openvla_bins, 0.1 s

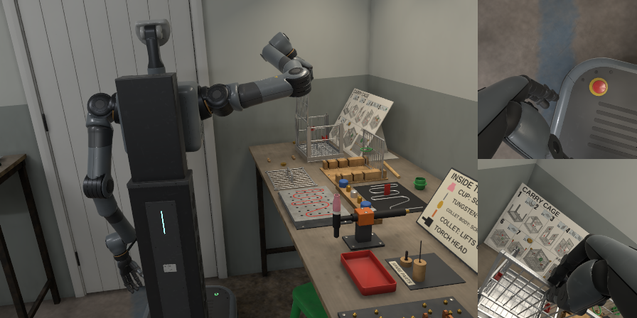R 293 -345 1781, 7 92 37, 99 -11 10, 0, tips 17 38 123, 24 54 125, 6 55 124, -14 43 56. L -434 546 1724, 69 70 -18, 41 -59 -70, 96, tips 17 13 122, 29 -106 123, 6 -107 125, -18 -107 121. Base. Camera 1440, -7 -94 -32

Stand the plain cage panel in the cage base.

129 131 129 128 128 128 0 128 128 128 128 128 128 128 128 128 128 128 128 128 128 128 128 128 128 255 128 128 128 128 128 128 128 128 128 128 128 128 128 128 128
